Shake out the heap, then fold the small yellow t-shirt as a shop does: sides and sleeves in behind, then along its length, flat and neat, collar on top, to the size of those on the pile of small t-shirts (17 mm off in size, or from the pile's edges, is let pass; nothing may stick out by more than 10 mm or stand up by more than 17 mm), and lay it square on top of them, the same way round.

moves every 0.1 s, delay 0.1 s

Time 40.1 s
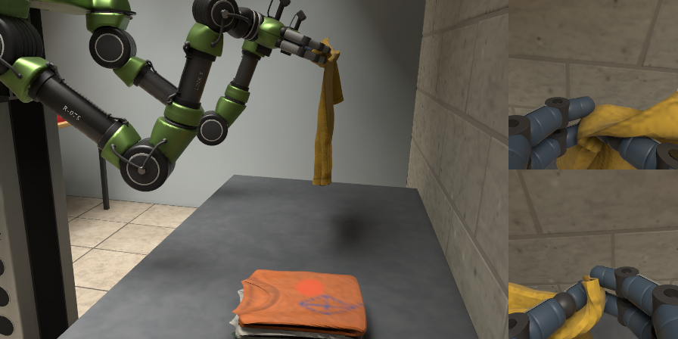C515 R534499483593535485484500401000t500493643i512506645m488507645e442557474 L550499566592534478477500403000t500504641i512492644m488492644e463556591

hold
hold
hold
hold
hold
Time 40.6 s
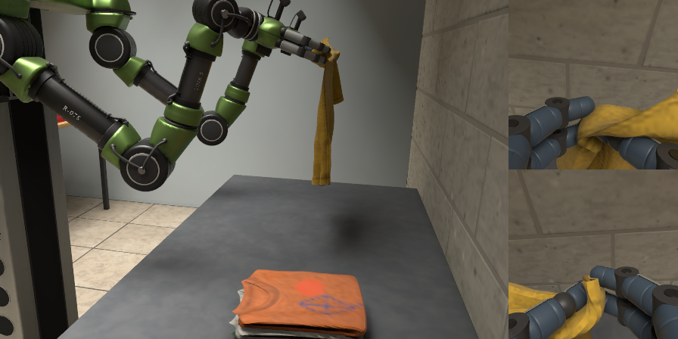C515 R534499483593535485484500401000t500493643i512506645m488507645e442557474 L550499566592534478477500403000t500504641i512492644m488492644e463556591

hold
hold
hold
hold
hold
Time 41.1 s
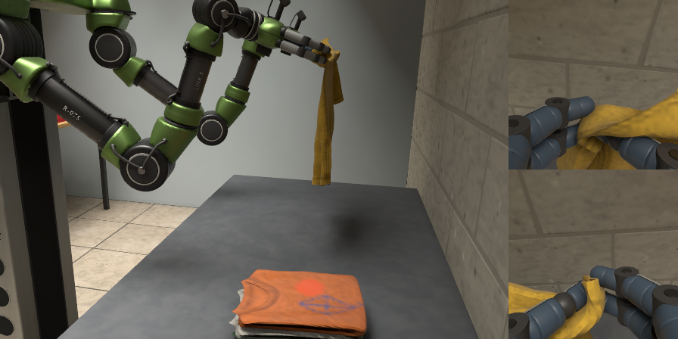C515 R534499483593535485484500401000t500493643i512506645m488507645e442557474 L550499566592534478477500403000t500504641i512492644m488492644e463556591

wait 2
R498496500 L499496500
R498491500e499493500 L499491500e501491499
R498484500e499485499 L499483500e501483499
R498476499e499477499 L498476500e500476499
R498469499e501471499 L498469499e502470499
R498464499e503467499 L498464499e504466499
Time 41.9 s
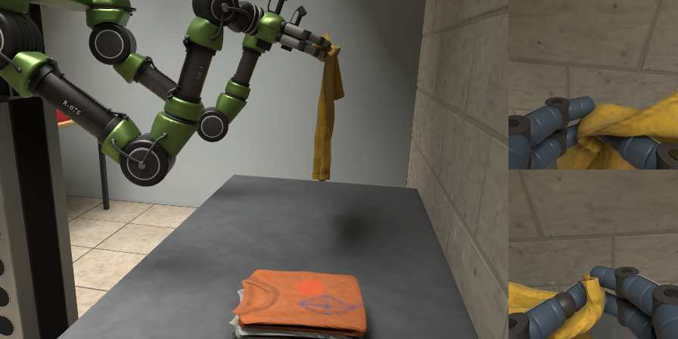C515 R534495484593535485484500401000t500493643i512506645m488507645e442553475 L551495566592534478477500403000t500504641i512492644m488492644e463552591

R499465499e502467499 L498465499e503466499
R499466499e501468499 L498466500e502467499
R499468499e500470499 L498468500e501468499
R498469499e500470499 L498468500e501469499
R498469499e500471499 L498469499e501469499
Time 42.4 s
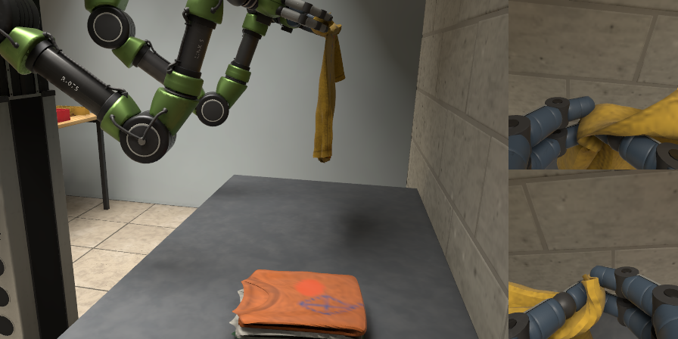C515 R534482484593535485484500401000t500493643i512506645m488507645e443540475 L551482566592534478477500403000t500504641i512492644m488492644e464540591

R498470499e500471499 L499470499e501470499
R498470499e500471499 L499470499e501470499
R498471499e499472499 L499471500e500471499
R498470499e499472499 L498470500e500470499
R498470499e499471499 L498470500e500470499
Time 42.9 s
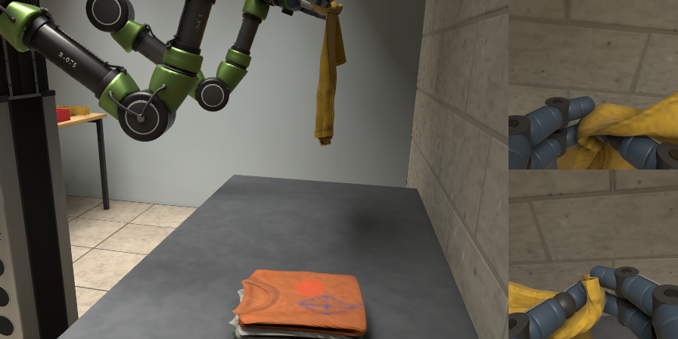C515 R534470483593535485484500401000t500493643i512506645m488507645e443529475 L551471566592534478477500403000t500504641i512492644m488492644e464528591

R498469499e500470499 L498469499e501469499
R499470499e500471499 L498470499e501470499
R499474499e498474500 L498473499e499473499
R499480499e496479500 L498479500e497478499
R498488500
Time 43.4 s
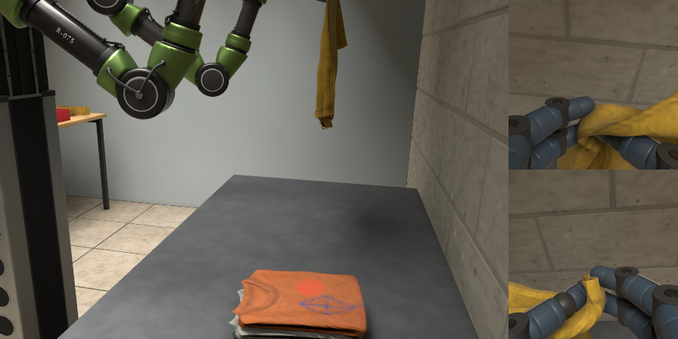C515 R534458483593535485484500401000t500493643i512506645m488507645e442516475 L551459566592534478477500403000t500504641i512492644m488492644e464515591

hold
hold
hold
R499498499 L499498499
hold
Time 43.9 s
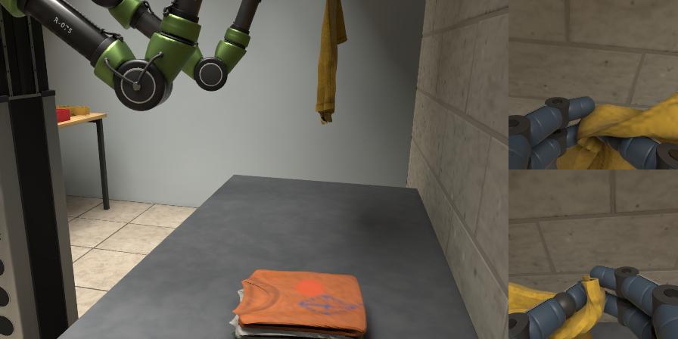C515 R534457484593535485484500401000t500493643i512506645m488507645e442514475 L551457566592534478477500403000t500504641i512492644m488492644e463514591

hold
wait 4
R495504500 L496502500
R492511500500500499500 L492507501
R487522502 L487514502500499500500
R483532503 L483519502
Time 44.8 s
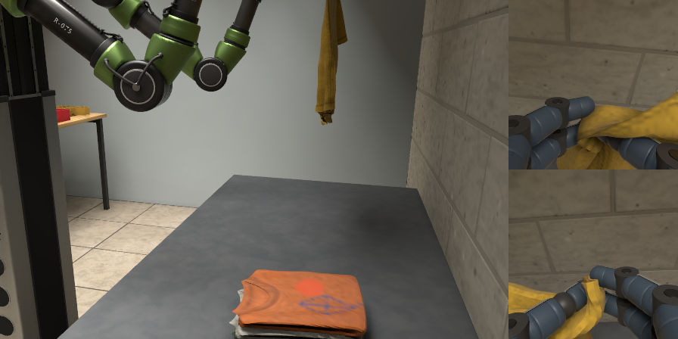C515 R533458484593534485484500401000t500493643i512506645m488507645e439517475 L550458566592534478477500403000t500504641i512492644m488492644e461516591

R479540505500501499500 L479525503500499499500
R476547505 L475530503500499499500
R474551506500501498500 L474533504500499499500
R473553506 L473534504500499499500
R473554506500501498500 L473534504500499499500
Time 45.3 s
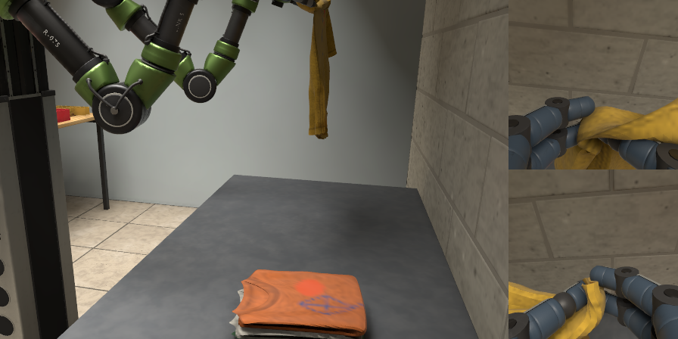C515 R526473486593533484483500401000t500493643i512506645m488507645e427528476 L543468567592533480479500402000t500504641i512492644m488492644e453524591

R473554506 L472535504
R473554506500501499500 L473535504500499499500
R474553506499501499500 L473534504
R475550506 L475532504500499499500
R478545505499501499500 L477529504
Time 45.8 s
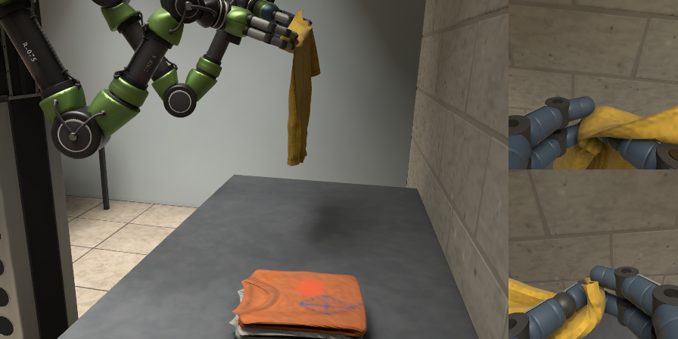C515 R516494488593532483482501402000t500493643i512506645m488507645e404541477 L533481569593532481480500402000t500504641i512492644m488492644e437535590

R482536503500501499500 L481523503
R486528502 L486517502
R491517501 L491510501
L495505500
R497503500
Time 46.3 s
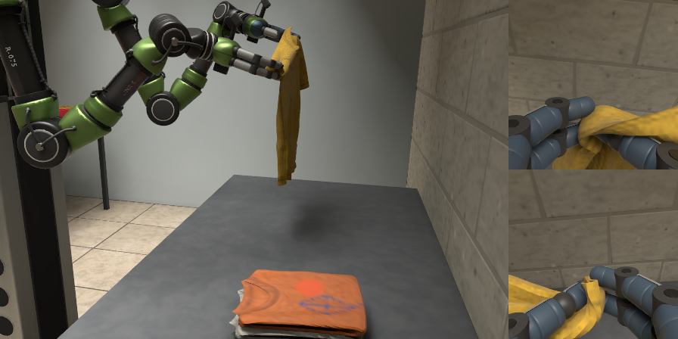C515 R510508490593531482481500402000t500493643i512506645m488507645e388546477 L526490570593531481480501402000t500504641i512493644m488492644e425541589

hold
hold
hold
hold
hold
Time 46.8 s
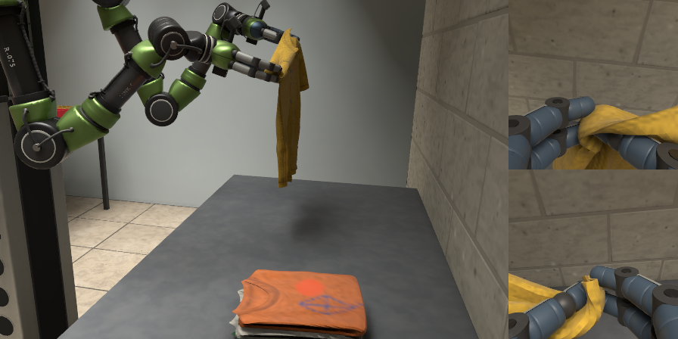C515 R510509490593531482481500402000t500493643i512506645m488507645e387546477 L526491570593531481480500402000t500504641i512493644m488492644e425541589

hold
R513458497 L513458497
R525421494 L525421495
R526418494 L526417495
R516451496 L516451497
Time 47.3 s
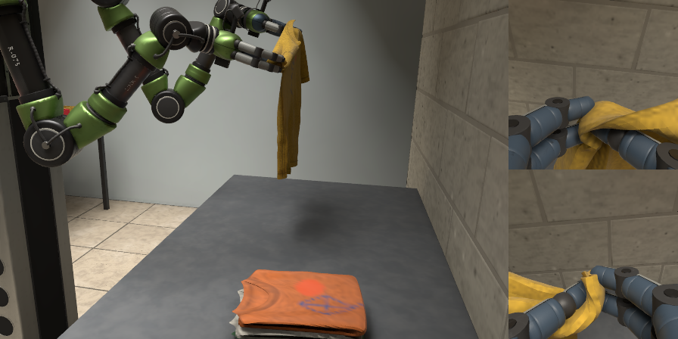C515 R512500490594530482481501402000t500493643i512506645m488507645e396544477 L528482570593531481480501402000t500504641i512493644m488492644e434537590

R496515500 L496514500
R477570503 L476569503
R468591504 L468590505
R474570502 L474569504
R491519499 L492519500
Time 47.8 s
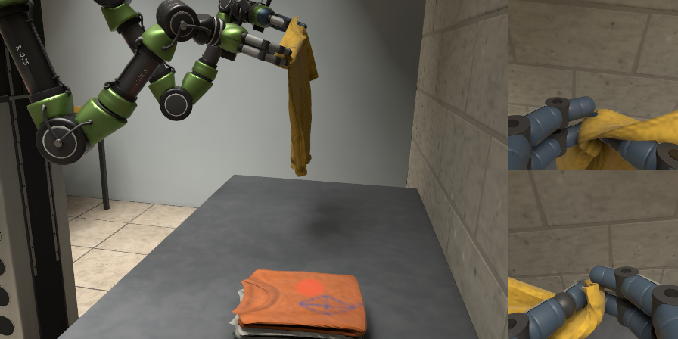C515 R513504490593531482481500402000t500493643i512506645m488507645e393545477 L529486570593532481480500402000t500504641i512493644m488492644e431539590

R515457496 L515457497
R529418494 L529418494
R525424495 L525424495
R510462497 L511461498
R488525501 L488524502
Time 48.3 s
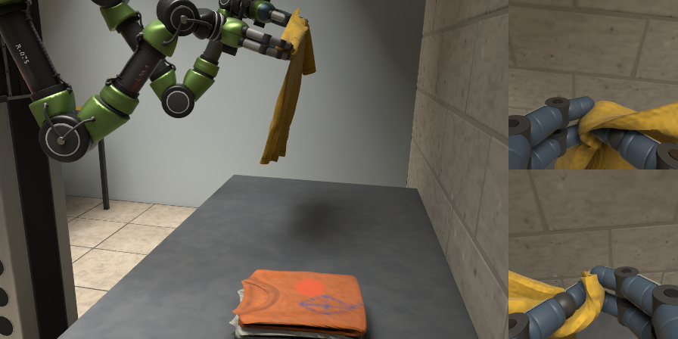C515 R517494489593531482481500402000t500493643i512506645m488507645e403541477 L533476569593531481480501402000t500504641i512493644m488492644e441533591

R471577504 L470576504
R468589504 L468588504
R477565502 L477564503
L490532501
hold
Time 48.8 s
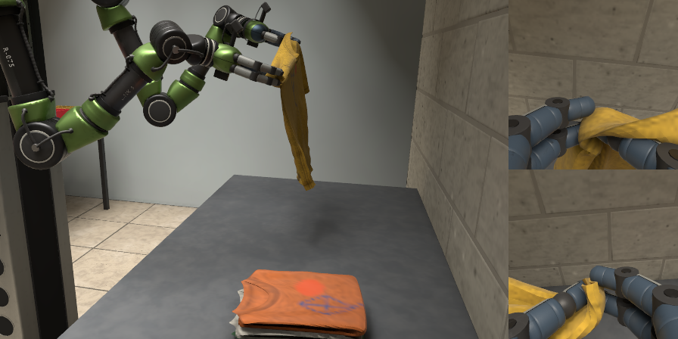C515 R509513490593531482481500402000t500493643i512506645m488507645e385547476 L525495570593531481480501402000t500504641i512493644m488492644e421543588

hold
hold
hold
hold
hold
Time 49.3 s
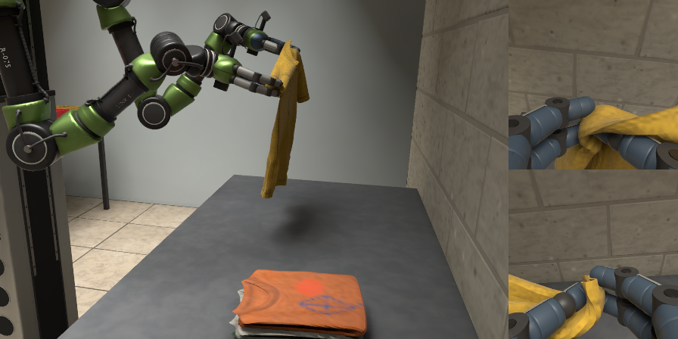C515 R510517490593531482481500402000t500493643i512506645m488507645e382547476 L526499570593531481480500402000t500504641i512493644m488492644e419544588

hold
hold
R500500499
hold
hold
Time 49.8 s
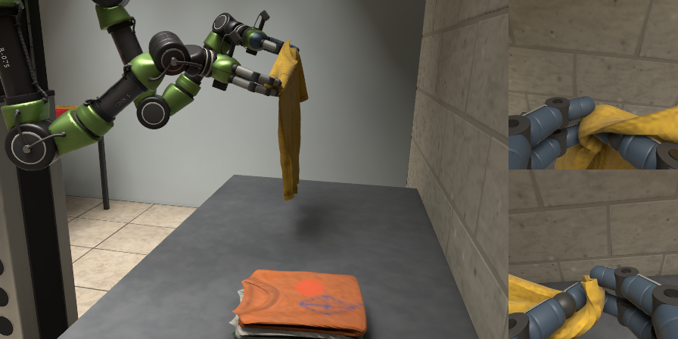C515 R510517490593531482481500402000t500493643i512506645m488507645e382547476 L526499570593531481480500402000t500504641i512493644m488492644e419544588

hold
hold
hold
hold
hold
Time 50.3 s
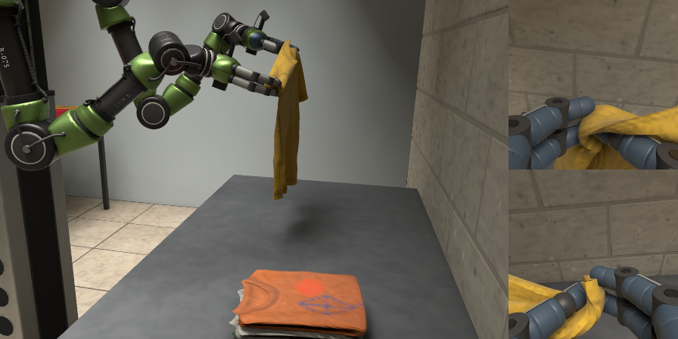C515 R510516490593531482481500402000t500493643i512506645m488507645e382547476 L525498570593531481480501402000t500504641i512493644m488492644e419544588

hold
hold
hold
hold
hold
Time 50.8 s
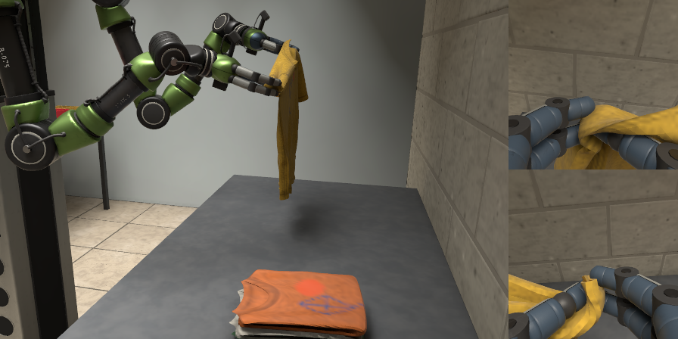C515 R510516490593531482481500402000t500493643i512506645m488507645e382547476 L526498570593531481480500402000t500504641i512493644m488492644e419544588

hold
hold
hold
hold
hold
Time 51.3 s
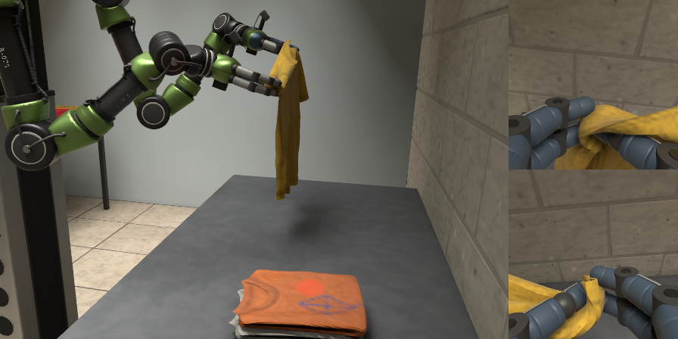C515 R510516490593531482481500402000t500493643i512506645m488507645e382547476 L526498570593531481480500402000t500504641i512493644m488492644e419544588

hold
hold
hold
hold
hold
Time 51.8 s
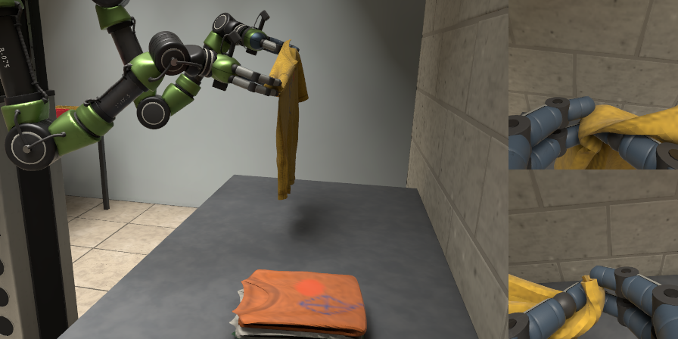C515 R510516490593531482481500402000t500493643i512506645m488507645e382547476 L526498570593531481480500402000t500504641i512493644m488492644e419544588

hold
hold
hold
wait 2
R496501500 L496501500
R493504501 L493503501
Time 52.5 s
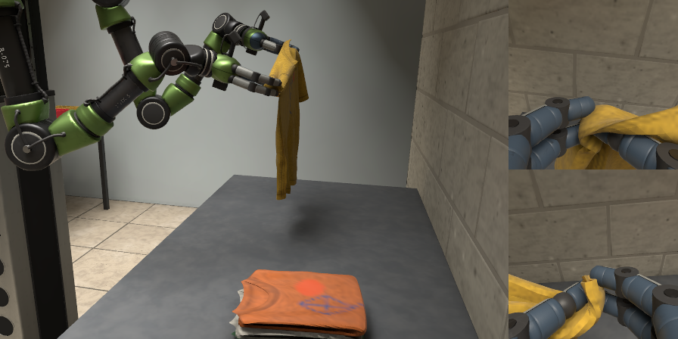C515 R510516490593531482481500402000t500493643i512506645m488507645e382547476 L526498570593531481480500402000t500504641i512493644m488492644e419544588

R488507502 L488507502
R483510502 L483510503
R479512503 L479513504
R475515503 L476515504
R474516504 L474516504
